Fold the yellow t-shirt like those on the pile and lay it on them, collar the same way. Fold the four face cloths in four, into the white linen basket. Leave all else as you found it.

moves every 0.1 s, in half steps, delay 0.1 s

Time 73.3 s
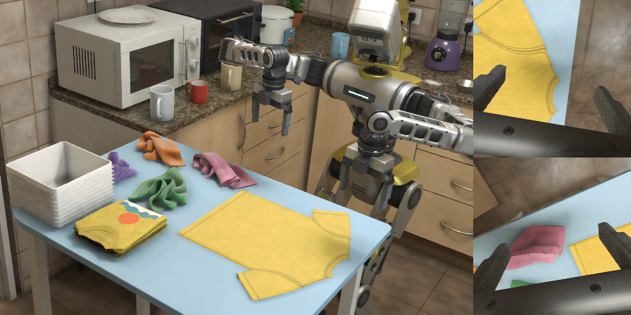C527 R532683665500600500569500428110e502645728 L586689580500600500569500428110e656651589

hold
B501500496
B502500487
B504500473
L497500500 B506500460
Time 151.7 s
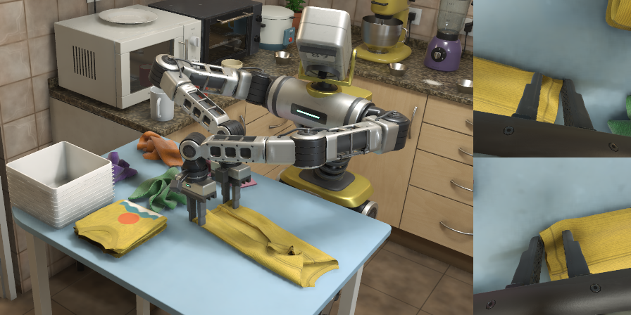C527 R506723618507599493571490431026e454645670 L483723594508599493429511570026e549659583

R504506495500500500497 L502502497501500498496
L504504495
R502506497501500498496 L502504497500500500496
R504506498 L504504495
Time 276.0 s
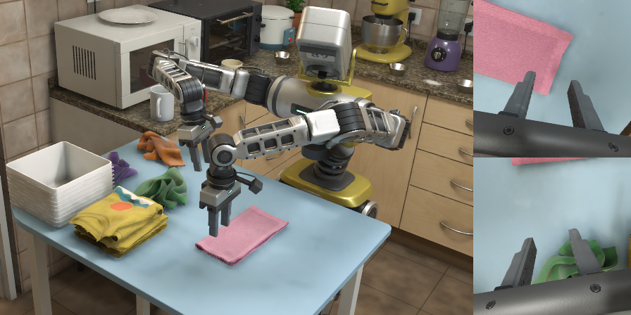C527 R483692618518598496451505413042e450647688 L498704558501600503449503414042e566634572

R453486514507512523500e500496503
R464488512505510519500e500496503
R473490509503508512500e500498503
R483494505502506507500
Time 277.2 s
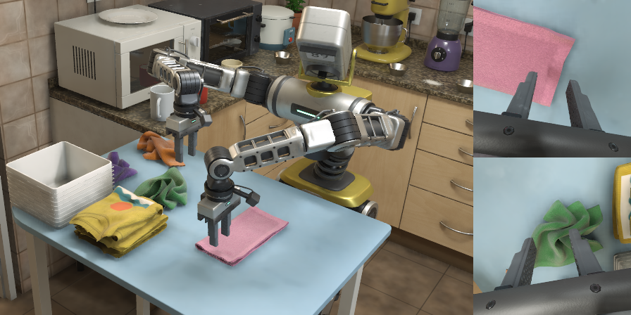C527 R472689622500600500441500419042e450646689 L498712558506599508443510418038e564640572

L499536502e496536492
L500526500501500498500
R500498500 L500512500
hold
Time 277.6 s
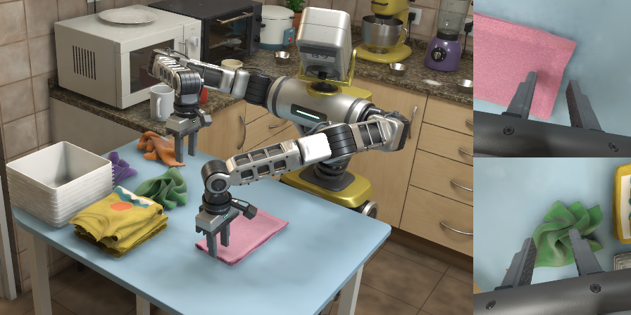C527 R472689622500600500441500419042e450646689 L498719558508599510442513420038e562647571

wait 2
L500500500
L500502500
L500504500
hold
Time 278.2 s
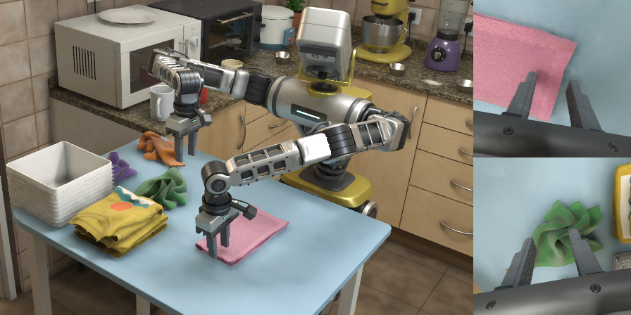C527 R472689622500600500441500419042e450646689 L498719558508599510442512420038e562647571

L500502500
L500504500
hold
hold
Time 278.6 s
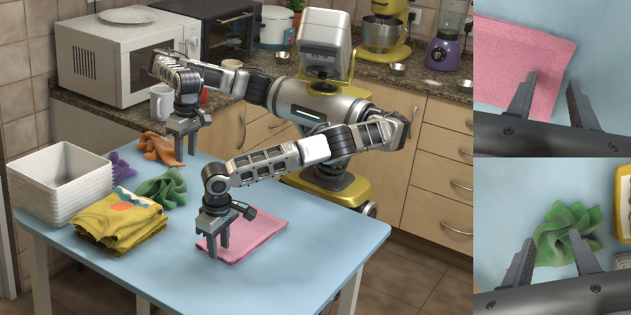C527 R472689622500600500441500419042e450646689 L498720558508599510442512420038e562648571

L502502501
L500504503
hold
L500502500
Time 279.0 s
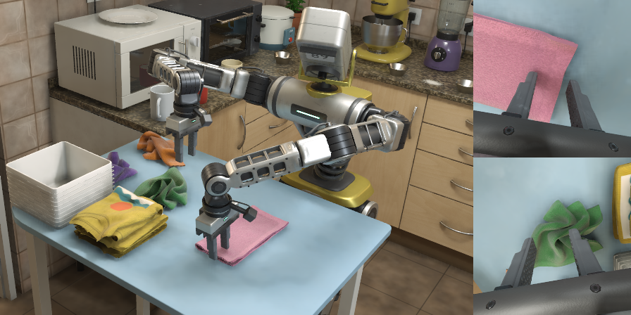C527 R472689622500600500441500419042e450646689 L498720558508599510442512420038e562648570

L500502500
L500504500
L502504501500500500497
hold
L503500502500500500494
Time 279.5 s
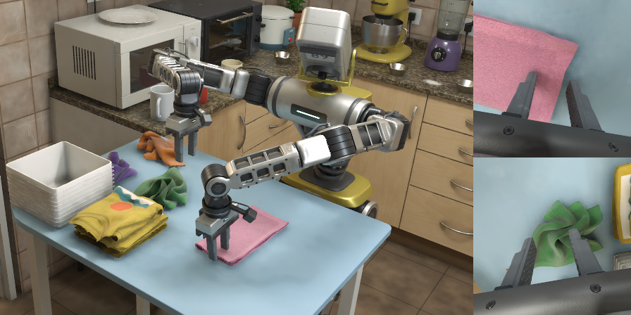C527 R472689622500600500441500419042e450646689 L498721558508599510442512420036e562648570

L502500504
L502502504500500500496
L502502504
L505502504500500500496
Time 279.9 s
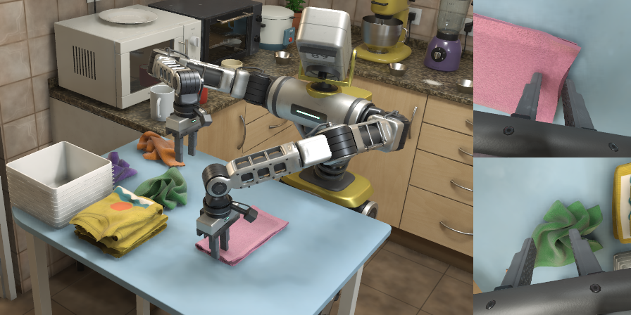C527 R472689622500600500441500419042e450646689 L499721559508599510442512420026e562648570

L505502504
L502502504500500500495
L502502504
L502504504500500500497
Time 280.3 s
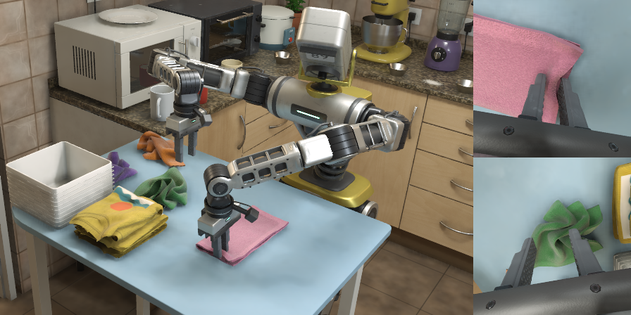C527 R472689622500600500441500419042e450646689 L500722560508599510442512420018e563647570

L505504504
L505504504500500500496
L502502504
L502504504500500500497
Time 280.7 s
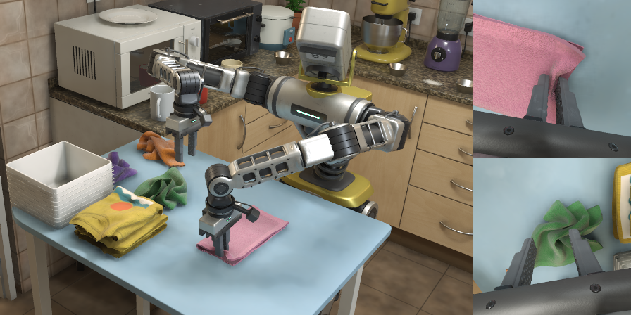C527 R472689622500600500441500419042e450646689 L500722561507599510442512420011e564647569

L503504505
L502504504500500500497
hold
L502506501
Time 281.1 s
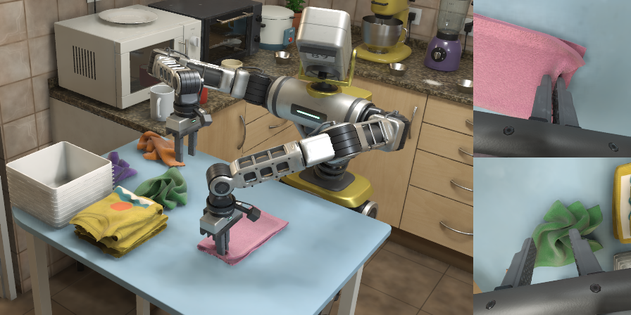C527 R472689622500600500441500419042e450646689 L501722561507599509442512420004e564646569

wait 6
L502508501
hold
hold
L500502500500500500509
L500502500501500498510
L500500500501500498506
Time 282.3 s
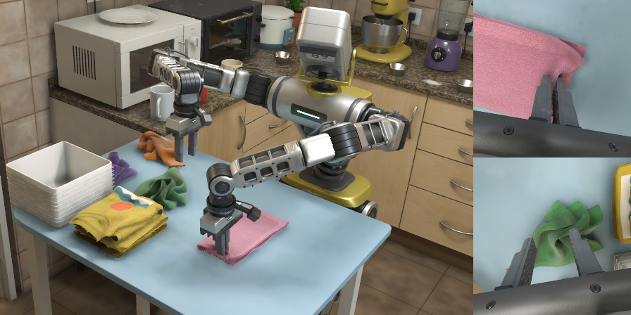C527 R472689622500600500441500419042e450646689 L501722561507599509442512419014e565646569

L500498500500500500510
L498494499
L497492498500500500532
L496492499499500502500
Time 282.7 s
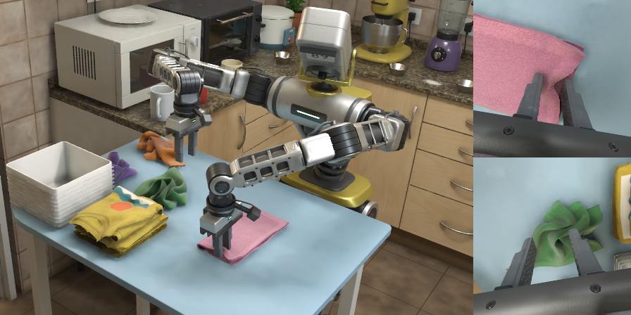C527 R472689622500600500441500419042e450646689 L501721561507599510442512419039e564646569

L494494501499500502510
L497494500
hold
L498498499499500502500
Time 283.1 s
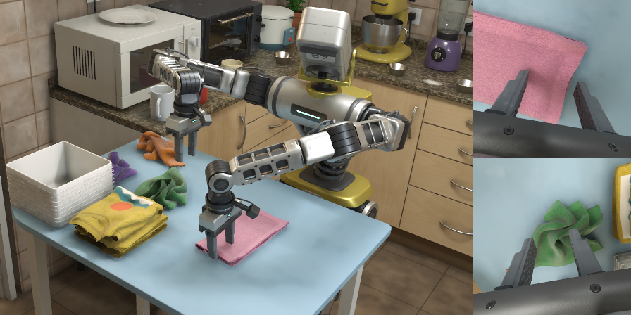C527 R472689622500600500441500419042e450646689 L500720561507599509442511419058e564646569

hold
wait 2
L502502501
L502504501
L500508500
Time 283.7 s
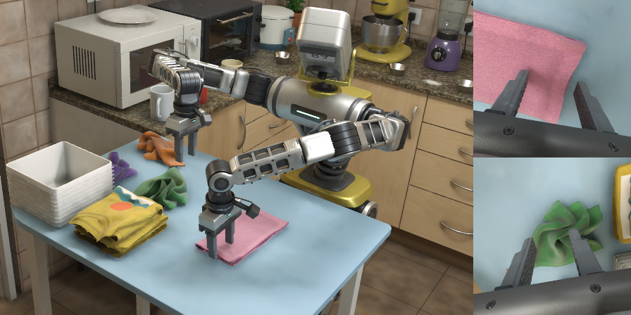C527 R472689622500600500441500419042e450646689 L500720561506599509442511419058e564645569

L500510500
L502510501
L502508501
L500506500
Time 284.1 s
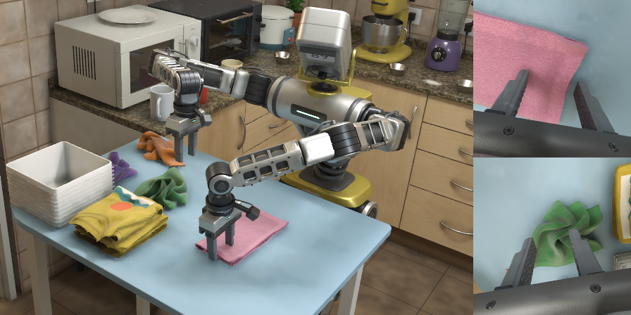C527 R472689622500600500441500419042e450646689 L500722561506599509442510419058e564646569

L500504500
L500504500
L500504500
L500504500
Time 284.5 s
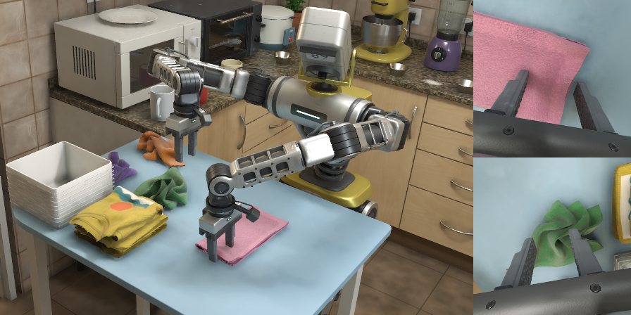C527 R472689622500600500441500419042e450646689 L500723561506599509442511419058e564646569

L499506502
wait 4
L500506503501502498497
L502506504501502498493
L503506505503500500500
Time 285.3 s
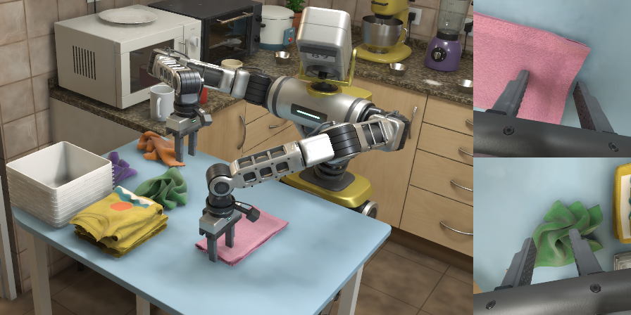C527 R472689622500600500441500419042e450646689 L500723561506599508442510419055e564647569

L503506505504500498494
L505506507
L505506507502500497497
hold
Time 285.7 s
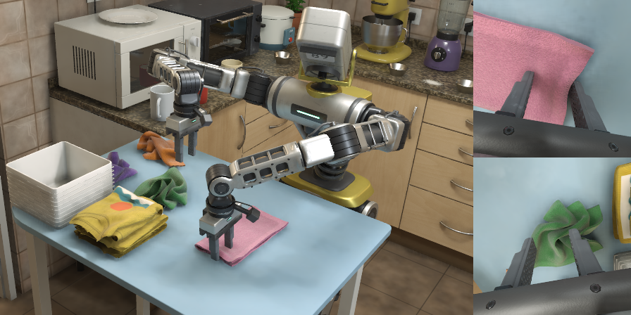C527 R472689622500600500441500419042e450646689 L500723562507599509442512420046e564647569

L505506507502500497496
L505506509
L504506508504500498496
L505506507505502497500
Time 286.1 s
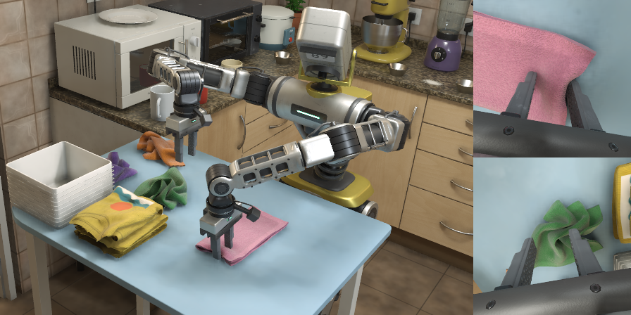C527 R472689622500600500441500419042e450646689 L501723562508599510442513419039e564647569

L505506507505500497497
L507506508
L505506507504500498495
L505506507505502497500
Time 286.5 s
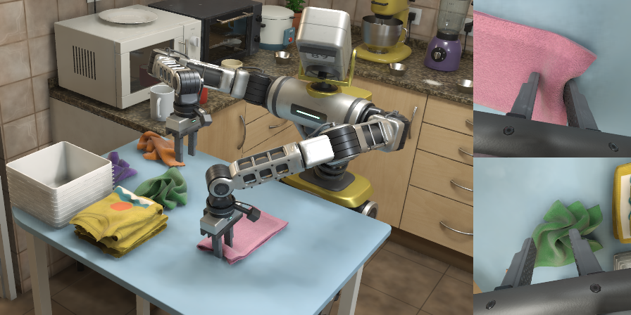C527 R472689622500600500441500419042e450646689 L501723563509599512442515420032e564647569

L505506507504500495497
L504506508505500494500
L505506507507500495496
L504506508507500495500
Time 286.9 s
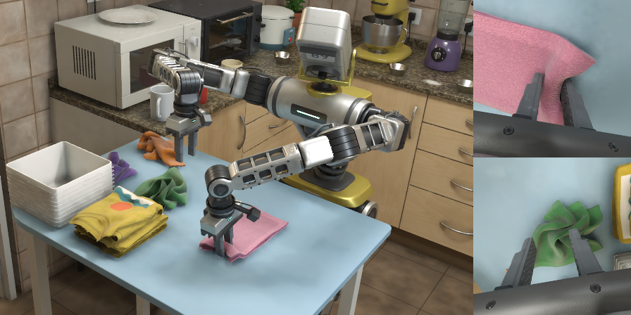C527 R472689622500600500441500419042e450646689 L502723564511598515442518420025e564648569

L505506507505500497500
hold
hold
L503506505502500497490
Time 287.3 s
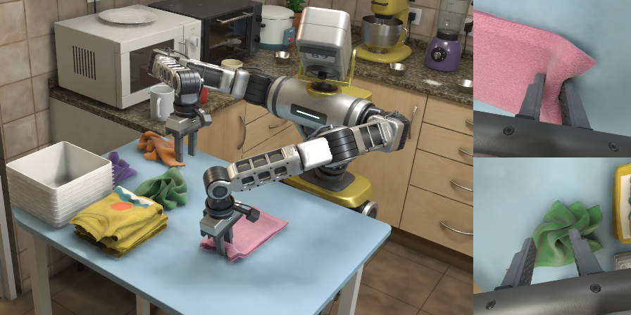C527 R472689622500600500441500419042e450646689 L502723564512598517443521421021e563649569

hold
L502506501501500498497
L502506501
hold
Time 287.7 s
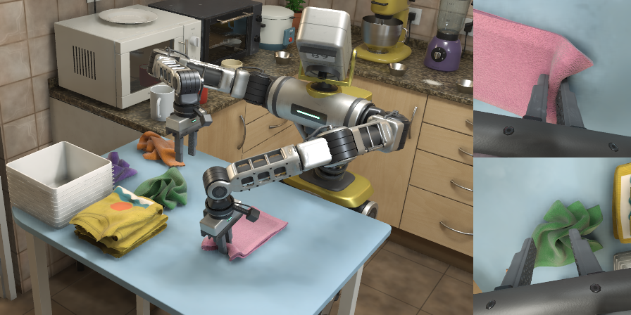C527 R472689622500600500441500419042e450646689 L502723565514597518443523421012e563649569

L502506501500500500494
L502506501500500500494
L500506500500500500495
L500506500500500500495
hold
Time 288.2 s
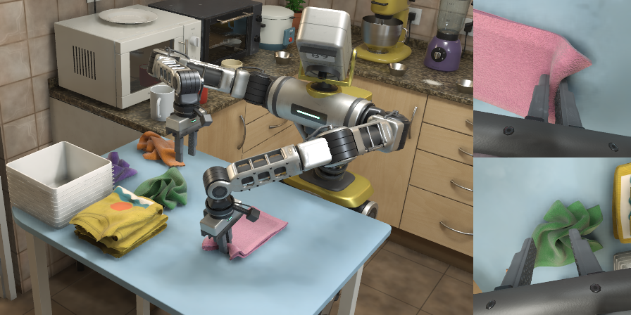C527 R472689622500600500441500419042e450646689 L503723565514597519443523421009e563649569

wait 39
Le506514492
Le508528486
Le512536484
L500508500500500500500e511542486
